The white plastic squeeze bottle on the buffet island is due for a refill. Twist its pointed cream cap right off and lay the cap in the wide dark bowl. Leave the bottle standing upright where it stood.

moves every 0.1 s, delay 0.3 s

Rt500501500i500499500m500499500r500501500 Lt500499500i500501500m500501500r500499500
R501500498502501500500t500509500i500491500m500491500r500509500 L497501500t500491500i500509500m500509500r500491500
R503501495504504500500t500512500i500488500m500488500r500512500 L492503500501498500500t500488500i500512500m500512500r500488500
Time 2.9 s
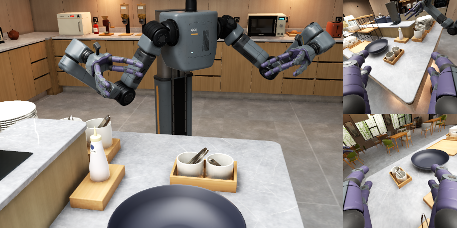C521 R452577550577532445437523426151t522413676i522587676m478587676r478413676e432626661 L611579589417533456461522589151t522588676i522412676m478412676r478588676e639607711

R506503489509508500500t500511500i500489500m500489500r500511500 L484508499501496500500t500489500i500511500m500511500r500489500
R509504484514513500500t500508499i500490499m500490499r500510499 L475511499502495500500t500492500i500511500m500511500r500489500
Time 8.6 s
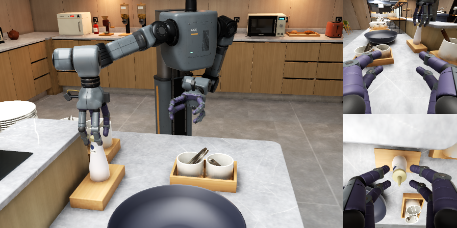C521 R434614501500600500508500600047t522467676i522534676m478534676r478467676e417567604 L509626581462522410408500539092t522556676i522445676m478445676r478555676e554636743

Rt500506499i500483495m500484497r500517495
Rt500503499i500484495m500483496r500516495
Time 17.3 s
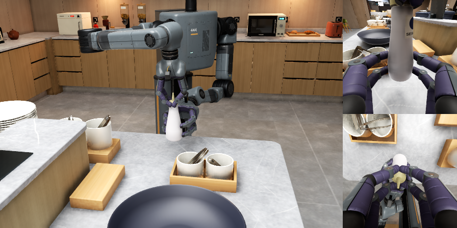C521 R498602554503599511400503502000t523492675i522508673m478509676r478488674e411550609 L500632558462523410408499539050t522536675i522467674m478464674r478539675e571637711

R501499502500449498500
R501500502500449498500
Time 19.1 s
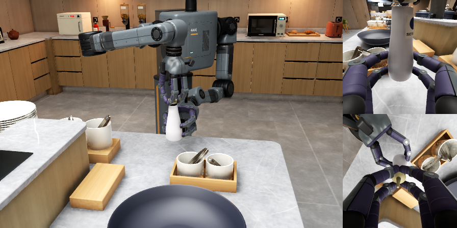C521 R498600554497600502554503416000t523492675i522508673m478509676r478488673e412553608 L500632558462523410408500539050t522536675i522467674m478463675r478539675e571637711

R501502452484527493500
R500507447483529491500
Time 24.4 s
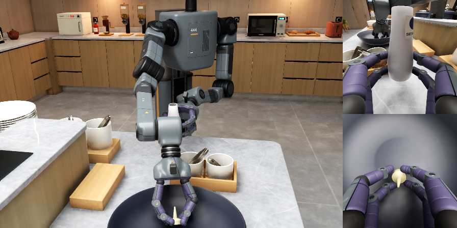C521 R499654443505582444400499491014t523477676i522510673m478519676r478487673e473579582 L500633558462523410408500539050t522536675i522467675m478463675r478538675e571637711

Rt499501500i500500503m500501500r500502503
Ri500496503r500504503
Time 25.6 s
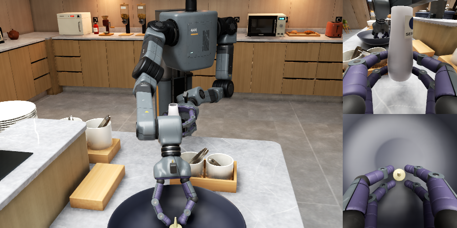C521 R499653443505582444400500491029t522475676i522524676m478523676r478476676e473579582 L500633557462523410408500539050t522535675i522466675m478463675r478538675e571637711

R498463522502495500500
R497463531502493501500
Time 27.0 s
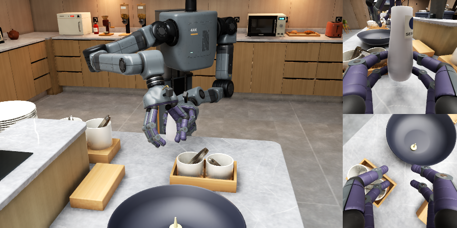C521 R496613493525587457414498448056t522463676i522538676m478537676r478462676e417568605 L500632558462523410408500539050t522535675i522466675m478463675r478538675e571637711

R499491521501494499500e493435512
R497489525500492499500e495439517
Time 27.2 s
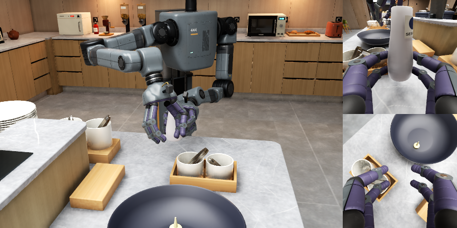C521 R496612496526587458416499445056t522463676i522538676m478537676r478462676e413561607 L500632558462523410408500539050t522535675i522466675m478463675r478538675e571637711

R496490531501490499500
R495487535501489499500
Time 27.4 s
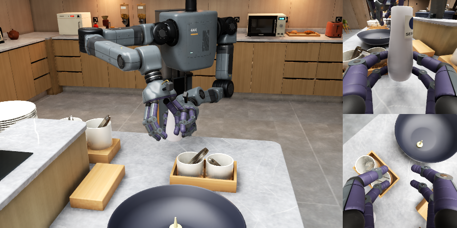C521 R496611500528587460419499441056t522463676i522538676m478537676r478462676e410549609 L500633557462523410408500539050t522535675i522466675m478463675r478538675e571637711

R494486542500487498500
R494484549499485498500
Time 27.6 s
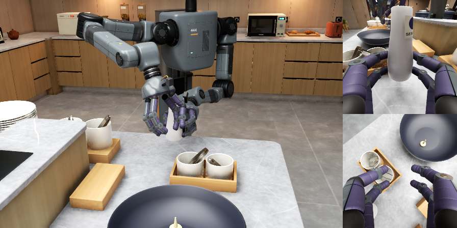C521 R496608508531587462424499435056t522463676i522538676m478537676r478462676e409535613 L500632558462523410408500539050t522535675i522466675m478463675r478538675e571637711

R494483553499485498500
R495484553499485498500
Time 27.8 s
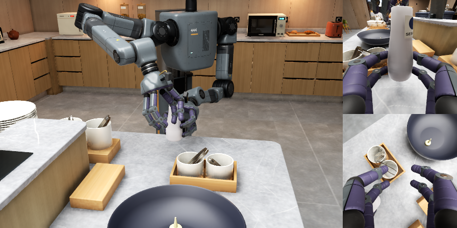C521 R495606514534587465428500431056t522463676i522538676m478537676r478462676e408527618 L500633558462523410408500539050t522535675i522466675m478463675r478538675e571637711

R496490549499486498500
R497497544500489498500
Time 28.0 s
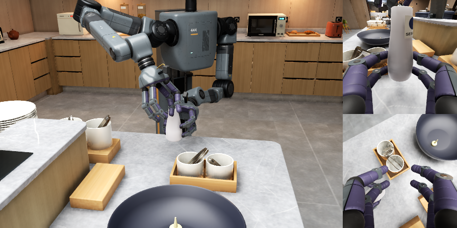C521 R494602527540586468438500422056t522463676i522538676m478537676r478462676e405520627 L500633557462523410408500539050t522535675i522466675m478463675r478538675e571637711

R498505538500492498500
R499512532500495499500
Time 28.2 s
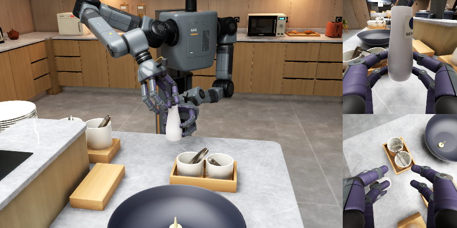C521 R493599539544585471446500416056t522463676i522538676m478537676r478462676e402517637 L500632558462523410408500539050t522535675i522466675m478463675r478538675e571637711

R501517524
R502519515
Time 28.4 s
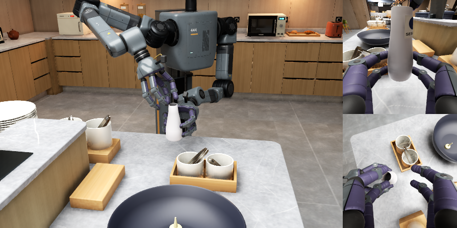C521 R492598546547584474451500413056t522463676i522538676m478537676r478462676e400516646 L500632558462523410408500539050t522535675i522466675m478463675r478538675e571637711

R503519507
R503516502
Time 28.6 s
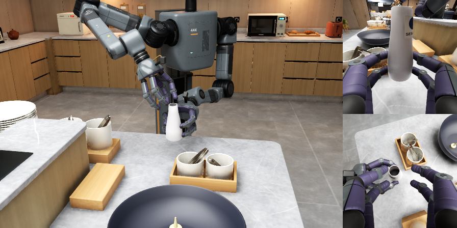C521 R492602555548584475454500411056t522463676i522538676m478537676r478462676e399516652 L500632558462523410408500539050t522535675i522466675m478463675r478538675e571637711

R503511500
R502506499
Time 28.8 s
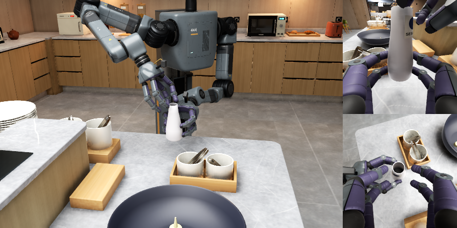C521 R492606558548584475454500411056t522463676i522538676m478537676r478462676e398516653 L500632558462523410408500539050t522535675i522466675m478463675r478538675e571637711

R501503500
hold
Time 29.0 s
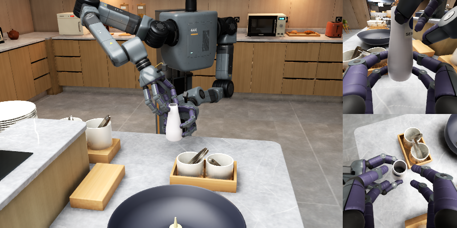C521 R493609558548584476455500411056t522463676i522538676m478537676r478462676e398516651 L500633557462523410408500539050t522535675i522466675m478463675r478538675e571637711

hold
Lt500474492i501535488m501541485r501457482
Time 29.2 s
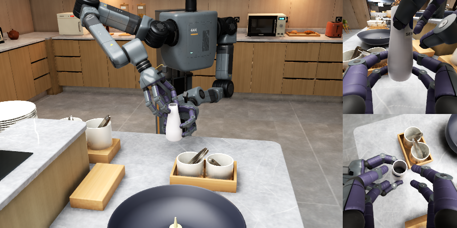C521 R494610557548584476455500411056t522463676i522538676m478537676r478462676e398517650 L500632558462523410408500539050t522535675i522466675m478463675r478538675e571637711

Rt500504500i500496500m500496500r500504500
Rt500511500i500488500m500488500r500512500
Rt500511500r500512500
Rt500511500i500488500m500488500r500512500
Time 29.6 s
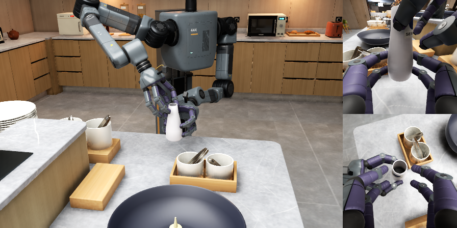C521 R493611557548584476455500411056t522463676i522538676m478537676r478462676e398517650 L500633558462523410408500539050t522535675i522466675m478463675r478538675e571637711

Rt500501500i500498500m500498500r500502500
Rt500506498i500491497m500492497r500509497
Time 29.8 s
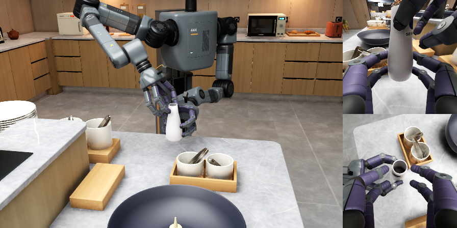C521 R493611557548584476455500411052t522465676i522536676m478536676r478464676e398517650 L500633558462523410408500539050t522535675i522466675m478463675r478538675e571637711

Rt500511496i500484494m500485494r500516494
Rt500516494i500478491m500479492r500521491
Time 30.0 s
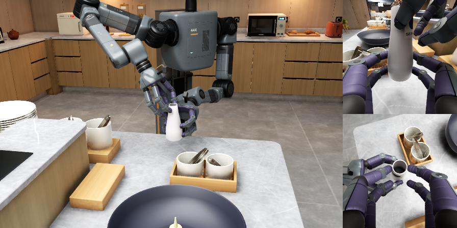C521 R493611557548584476455500411033t522474676i522526676m478526676r478474676e398517650 L500632558462523410408500539050t522535675i522466675m478463675r478538675e571637711

Ri500479493m500485495r500515494
Rt500516495i500478492m500490497r500509497
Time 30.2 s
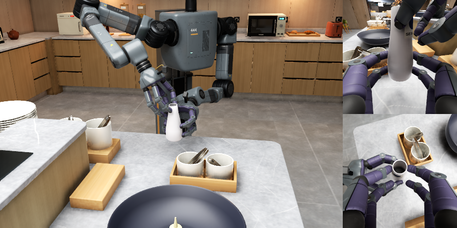C521 R493611557548584476455500411033t522474676i522526676m478525676r478475676e398517650 L500633558462523410408500539050t522535675i522466675m478463675r478538675e571637711

Rm500495499
hold
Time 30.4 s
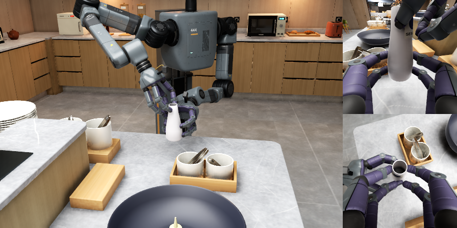C521 R493611557548584476455500411029t522476675i522524675m478512671r478488671e398517650 L500632558462523410408500539050t522535675i522466675m478463675r478538675e571637711

hold
L500500500500500501500t500481494i501527492m501532490r501467488
Lt500493498i500509498m500511498r500488497
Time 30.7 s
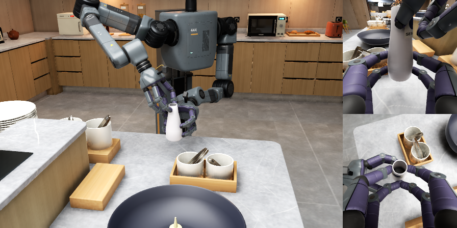C521 R494611557548584476455500411028t522476675i522524675m478508670r478492670e398517650 L500632558462523410408500539050t522535675i522466675m478463675r478538675e571637711

R500500500499499500500 Lt500501500i500499500m500499500r500501500
L501500501500500501500t500502500i500498500m500498500r500502500
Lt500503500i500497500m500497500r500502500
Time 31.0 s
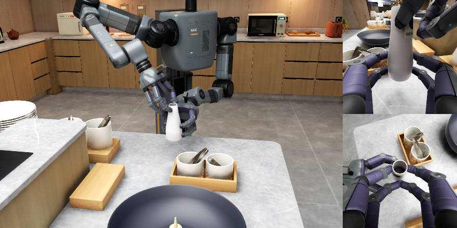C521 R494611557548584476455500411028t522476675i522524675m478508670r478492670e398517650 L500632557462523410408499539050t522536675i522466675m478463675r478538675e571637711

L501499501t500503500i500496500m500497500r500503500
R499499498 L502499504t500512501i500485501m500488501r500512501
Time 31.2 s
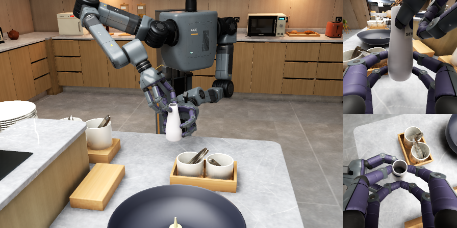C521 R493611557549584476455500411028t522476675i522524675m478508670r478492670e398517650 L500633557462523410408499539052t522537675i522465675m478462675r478539675e571637711

R497499494 L503498508t500520501i500478501m500481501r500519501
R494499489501501501500 L506496515r500516501
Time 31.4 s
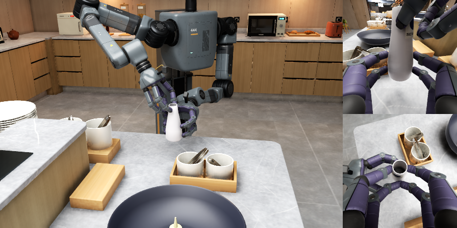C521 R493611557549584476456500410028t522476675i522524675m478508670r478492670e398517650 L500632558462522410408499539056t522539675i522463675m478460675r478541675e571637712

R490499485502504502500 L509494521r500509500
R488500482503509502500 L512494527501500499500e517503521
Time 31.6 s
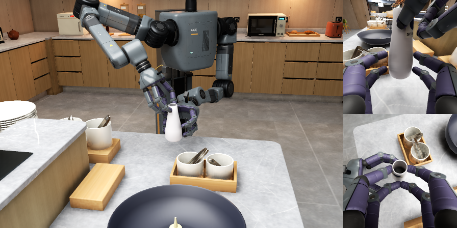C521 R493611557549584476456500410028t522476675i522524675m478508670r478492670e398517650 L500632559462522410408499539070t522546676i522456676m478454676r478547676e571637712

R487499480505514503500 L515495531503500499500e522502522
R487499479506520505500 L519500533506500498500i500499500e526501521
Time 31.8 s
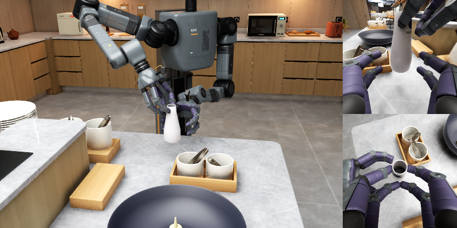C521 R492611555548584476455500411028t522476675i522524675m478508670r478492670e398518649 L501631561462522410408499539092t522557676i522445676m478444676r478557676e573637715

R487499479507524507500e519474482 L522505533508500496500e529499519
R486499479506526507500e522471481 L522508530510500495500e529497514
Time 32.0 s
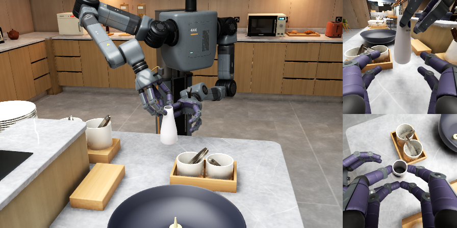C521 R488611549544586475447502415028t522476675i522524675m478508670r478492670e399517647 L505630569462524411408499539098t522559676i522441676m478441676r478559676e577638719

R486499479505526506500e524473482 L520509526511500495500e526496510
R486499480503526505500 L515508519508500496500e518497506
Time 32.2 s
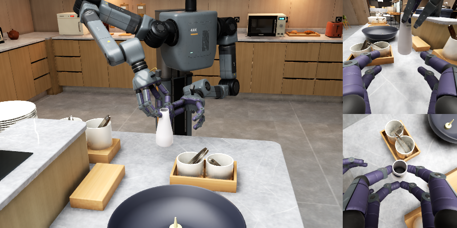C521 R485611545536589473434504425028t522476675i522524675m478508670r478492670e402513643 L509631576462529412408499539099t522559676i522441676m478441676r478559676e582638724

R486499480502527505500 L510505511505500497500
R486499479501527505500 L505502505503500499500
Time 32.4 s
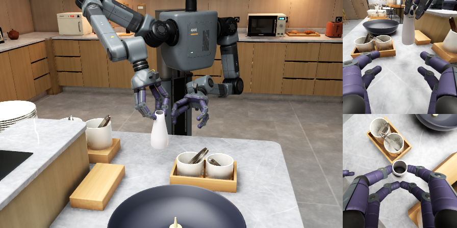C521 R481611540526592471420504440028t522476675i522524675m478508670r478492670e406507639 L514633583464537414408499539099t522559676i522441676m478441676r478559676e588638728

R487500480499527505500e529481481
R487500480498527505500e522490482
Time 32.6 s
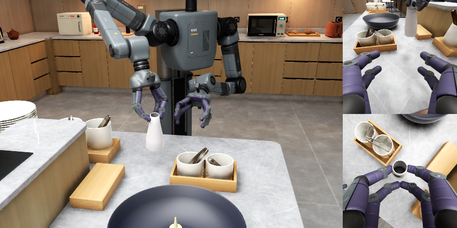C521 R478611536517594469410502457028t522476675i522524675m478508670r478492670e412502635 L517635586465542416408500539099t522559676i522441676m478441676r478559676e593637729

R486499479497527504500e516498482
R486500480495527504500e512502482
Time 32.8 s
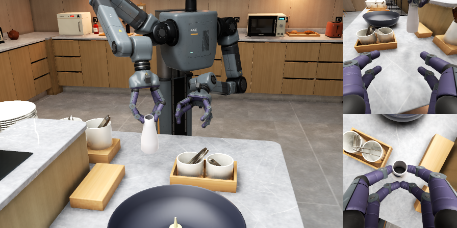C521 R475611532509594468404499471028t522476675i522524675m478508670r478492670e418496631 L518635587465543417408500539099t522559676i522441676m478441676r478559676e594637730

R486500480493527504500e515500481
R486500479492526504500e516501481
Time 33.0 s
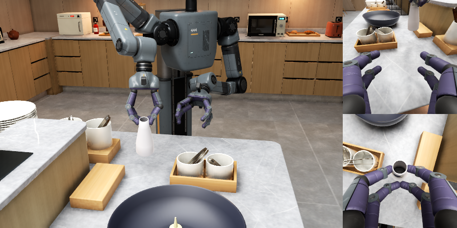C521 R471611526496594466400495496028t522476675i522524675m478508670r478492670e423494626 L518635587465544417408499539099t522559676i522441676m478441676r478559676e594637730

R486500480492526503500e517503481
R485501481492526503500e512508481
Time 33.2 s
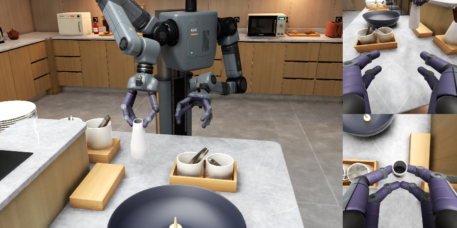C521 R468611522487592464402492517028t522476675i522524675m478508670r478492670e426495622 L518635587465544417408499539099t522559676i522441676m478441676r478559676e594637730

R482502481492526503500e512509480
R477506482494526502500
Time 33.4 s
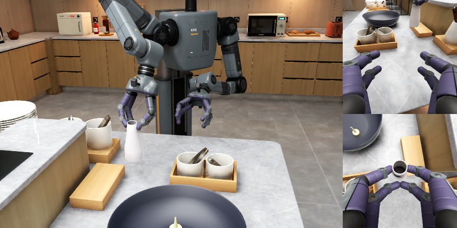C521 R464611517477590462407491536028t522476675i522524675m478508670r478492670e429495618 L518635587465544417408499539099t522559676i522441676m478441676r478559676e594637730

R473509484496526501500
R471511486497525500500
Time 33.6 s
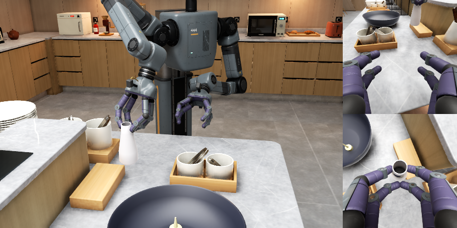C521 R460611513468587463416492554028t522476675i522524675m478508670r478492670e432497614 L518635587465544417408499539099t522559676i522441676m478441676r478559676e594637730

R470512487498524500500
R473513490499520501500
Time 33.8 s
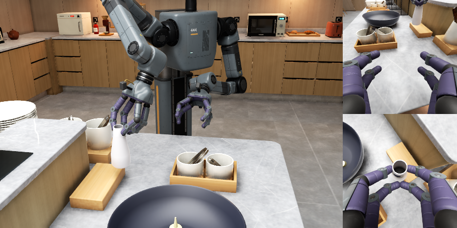C521 R454613509459585467429493570028t522476675i522524675m478508670r478492670e435499609 L518635587465544417408499539099t522559676i522441676m478441676r478559676e594637730

R479513492499515502500
R487512495499509501500
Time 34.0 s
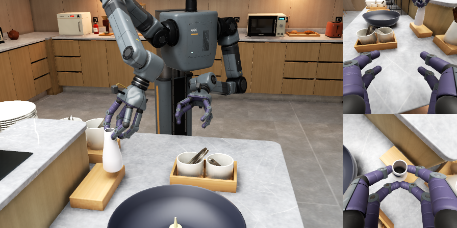C521 R448616506454585474444495583028t522476675i522524675m478508670r478492670e438502605 L518635587465544417408499539099t522559676i522441676m478441676r478559676e594637730

R493509498500504500500
R497506500
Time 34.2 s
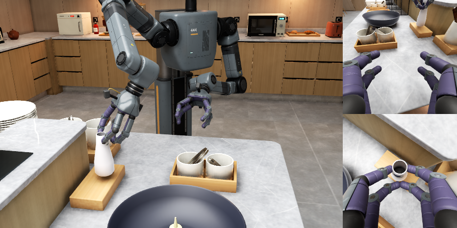C521 R442619504450584481456494590028t522476675i522524675m478508670r478492670e440505601 L518635587465544417408499539099t522559676i522441676m478441676r478559676e594637730

R498504500 L500500501
hold
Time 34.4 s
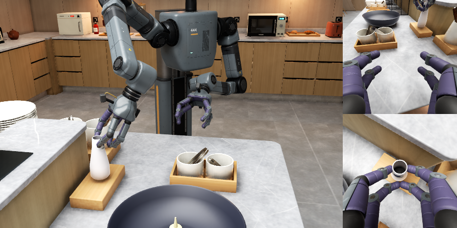C521 R439621503448584484462494592028t522476675i522524675m478508670r478492670e441508598 L518635587465544417408499539099t522559676i522441676m478441676r478559676e594637730

hold
hold
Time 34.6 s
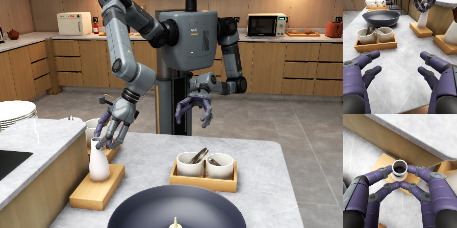C521 R439623503448584484462494592028t522476675i522524675m478508670r478492670e441509597 L518635587465544417408499539099t522559676i522441676m478441676r478559676e594637730

Rt500512496i500483495m500496498r500504499
Rt500504499i500494499m500499500r500501500
Rt500499500i500501500m500501500r500499500
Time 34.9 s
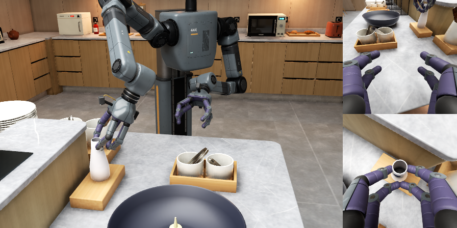C521 R439623503448584484462494592028t522476675i522524675m478508670r478492670e441509597 L518635587465544417408499539099t522559676i522441676m478441676r478559676e594637730

Rt500498500i500502500m500502500r500498500
Rt500497500i500503500m500503500r500497500
Rt500496500i500504500m500504500r500496500
Rt500488500i500512500m500520503r500480503
Rt500491500m500522504r500478504
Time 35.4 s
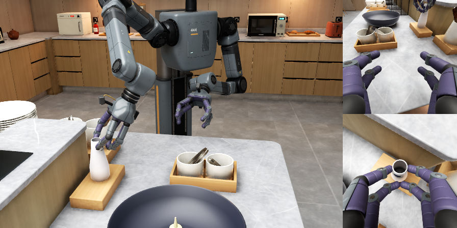C521 R439623503448584484462494592032t522475676i522526676m478509671r478491670e441509597 L518635587465544417408499539099t522559676i522441676m478441676r478559676e594637730

Rm500520504r500480504
Ri500501500m500512503r500488503
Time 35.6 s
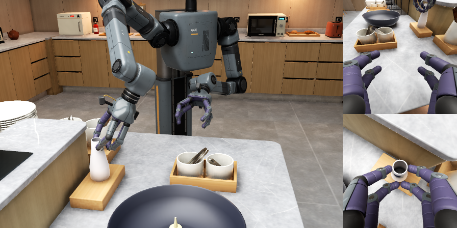C521 R439623503448584484462494592036t522473676i522528676m478511671r478489670e441509597 L518635587465544417408499539099t522559676i522441676m478441676r478559676e594637730

hold
R501496501r500497501
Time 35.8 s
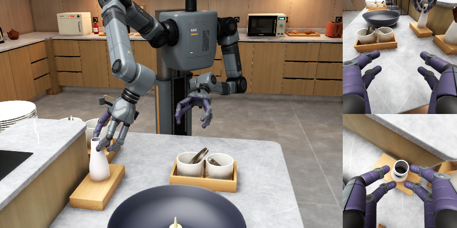C521 R439623503448584484462494592051t522465676i522535676m478524673r478476673e441509597 L518635587465544417408499539099t522559676i522441676m478441676r478559676e594637730

R503490502r500498500
R506482503499500500500m500501500
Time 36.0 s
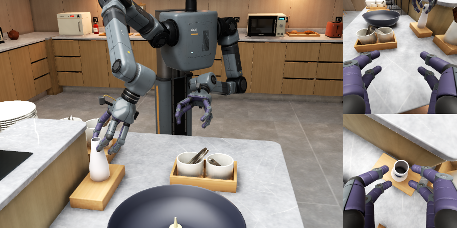C521 R439623503448584484462494592055t522464676i522538676m478533675r478467675e441509597 L518635587465544417408499539099t522559676i522441676m478441676r478559676e594637730

R509476506498500500500r500499500
R514472512495499500500
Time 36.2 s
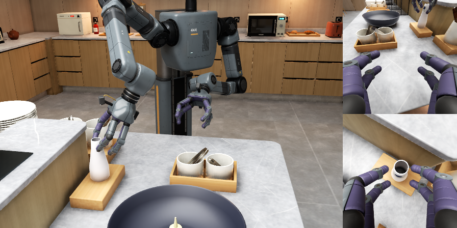C521 R439622503448584484462494592054t522464676i522537676m478535676r478465676e441509597 L518635587465544417408499539099t522559676i522441676m478441676r478559676e594637730

R518470519492498500500
R522471527488497499500
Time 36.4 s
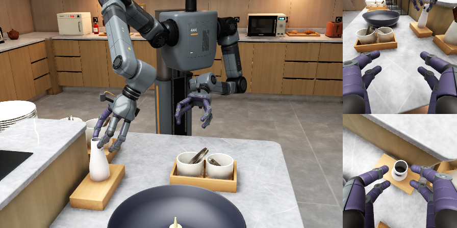C521 R440619504449584483462495592053t522464676i522537676m478536676r478464676e441507599 L518635587465544417408499539099t522559676i522441676m478441676r478559676e594637730

R524475532485496498500e490470536
R523480532485496499500e482483533
